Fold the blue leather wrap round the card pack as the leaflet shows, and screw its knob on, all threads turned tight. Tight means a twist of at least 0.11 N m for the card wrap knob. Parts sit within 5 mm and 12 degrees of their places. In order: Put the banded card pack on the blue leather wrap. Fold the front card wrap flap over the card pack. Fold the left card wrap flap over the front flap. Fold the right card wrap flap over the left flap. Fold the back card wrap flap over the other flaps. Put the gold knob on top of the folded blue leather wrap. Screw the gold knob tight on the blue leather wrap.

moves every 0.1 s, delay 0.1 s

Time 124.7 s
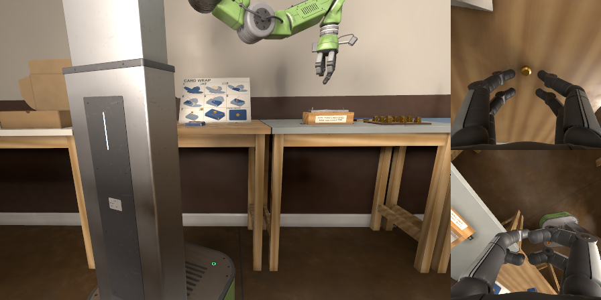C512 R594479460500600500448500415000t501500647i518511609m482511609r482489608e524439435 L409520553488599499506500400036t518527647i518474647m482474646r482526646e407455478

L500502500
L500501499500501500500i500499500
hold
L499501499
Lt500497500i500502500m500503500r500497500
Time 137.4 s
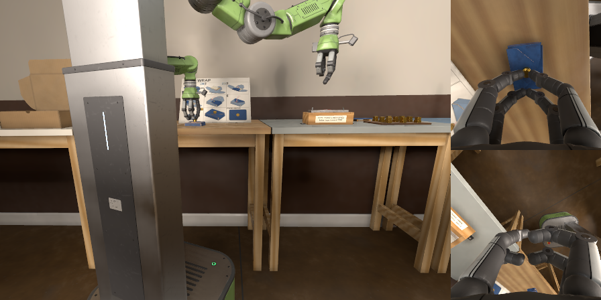C512 R594479460500600500448500415000t501500647i518511609m482511609r482489608e524439435 L458516533500600500451500413005t518511646i518490645m482495646r482507646e411453471

L505503506500556500500
L506503504500557500500
L507502502500556501500
L508502501500556501500
L508503499500557500500
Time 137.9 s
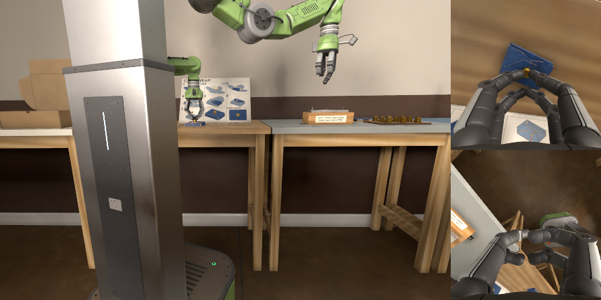C512 R594479460500600500448500415000t501500647i518511609m482511609r482489608e524439435 L462516536500600500400500497005t518511646i518490645m482495646r482507646e414454475

L507503496500556500500
L507502494501556500500
L506502493500556499500
L504502492500557499500
L503502490500557500500
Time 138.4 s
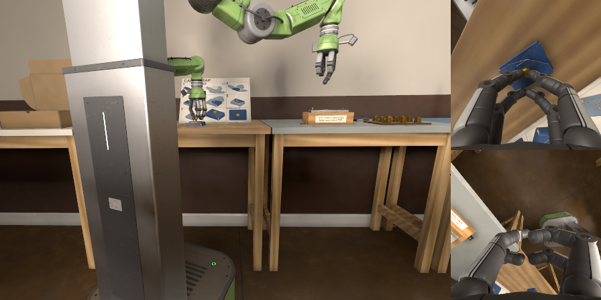C512 R594479460500600500448500415000t501500647i518511609m482511609r482489608e524439435 L466516534500600500446500584005t518511646i518490645m482495646r482507646e415455476

L501503489500557500500
L500503489500557499500
L497502490500556499500
L495503490500556500500
L493503491500557500500
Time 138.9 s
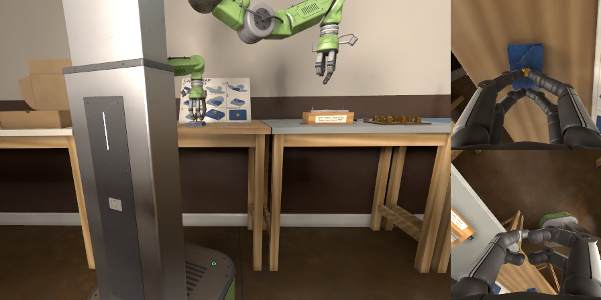C512 R594479460500600500448500415000t501500647i518511609m482511609r482489608e524439435 L466516529500600501544499590005t518511646i518490645m482495646r482507646e414457473

L492503492499554500500
L494502495499534500500
Lt500495498i501505499
hold
hold
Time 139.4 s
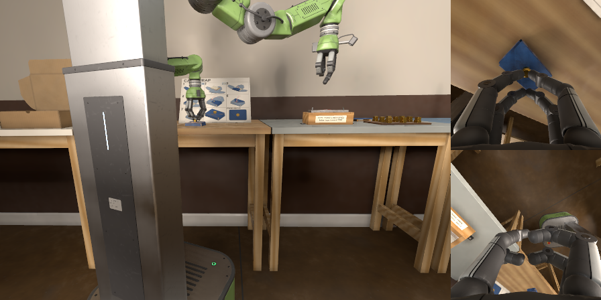C512 R594479460500600500448500415000t501500647i518511609m482511609r482489608e525439435 L464516527500600500588500548005t519510646i518490646m482495646r482507646e411458471

L499499498t500498499i500503499m500503498r500497498
L499496498t500501500i500500499m500501500r500499500
L499495499i500499500m500499500r500501500
L499495500500497500500t500503500i500497500m500499500r500501500
L501497501500486500500t500501501i500498501m500495500r500504500
L502499502500474500500m500495500
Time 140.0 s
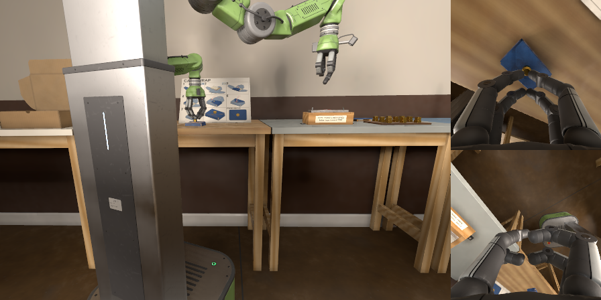C512 R594479460500600500448500415000t501500647i518511609m482511609r482489608e524439435 L464515527500600500588500548005t519511646i518490645m482493647r482508646e412458471

L503500504500460500500
L504499506500450500500
L503499507500446500500m500499500r500501500
L501499508500445500500t500501500
L499500508501445500500
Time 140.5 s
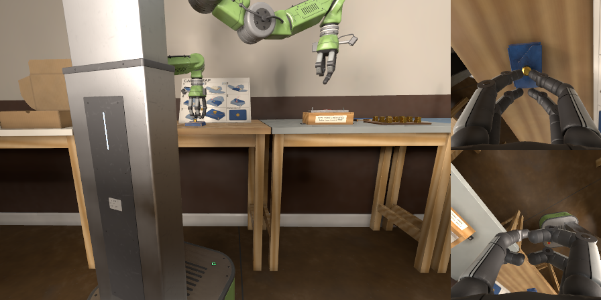C512 R594479460500600500448500415000t501500647i518511609m482511609r482489608e524439435 L466514529500600500530500595008t519512647i518488646m482488646r482512646e414456473

L498500508501445500500
L496500508500445499500
L494499507500444499500
L492500505500444500500
L491500504500445500500
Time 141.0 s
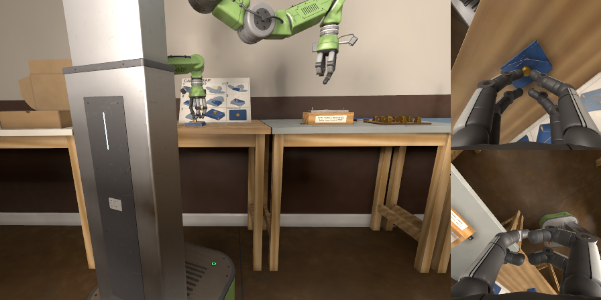C512 R594479460500600500448500415000t501500647i518511609m482511609r482489608e524439435 L466514534500600500434500575008t519513647i518488646m482488646r482512646e415453475

L491499503500445500500
L491499501500445500500e498499499
L490499500500445500500e497500497
L490500497500445500500
L491500496500445500500
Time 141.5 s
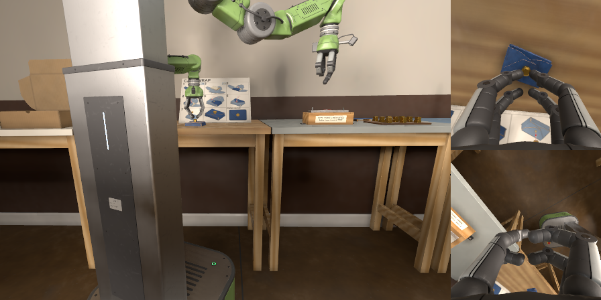C512 R594479460500600500448500415000t501500647i518511609m482511609r482489608e524439435 L461514535500600500401500483008t519513647i518488646m482488646r482512646e414452475

L492500494500445500500
L493499493500445500500
L494500492500445500500
L496500491500445500500
L498500491500445500500
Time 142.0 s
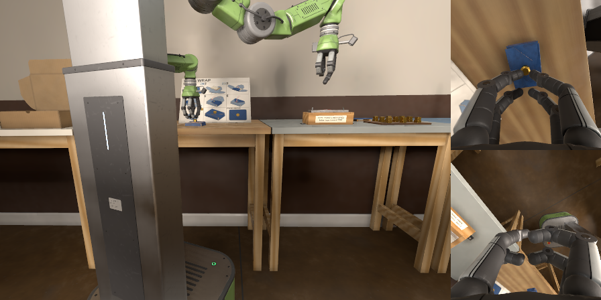C512 R594479460500600500448500415000t501500647i518511609m482511609r482489608e524439435 L457514533500600500463500407008t519513647i518488646m482488646r482512646e411449471

L500499491500445500500
L502500491500445500500e498497496
L504500492500444500500e499498497
L504500493500448500500
L503502495500468500500
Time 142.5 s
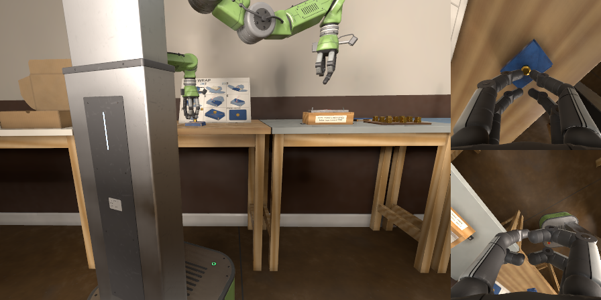C512 R594479460500600500448500415000t501500647i518511609m482511609r482489608e524439435 L458514529500600500551500414008t519513647i518488646m482488646r482512646e409447469

L500505498500488500500
L499505500
L499505500
hold
Li500500501
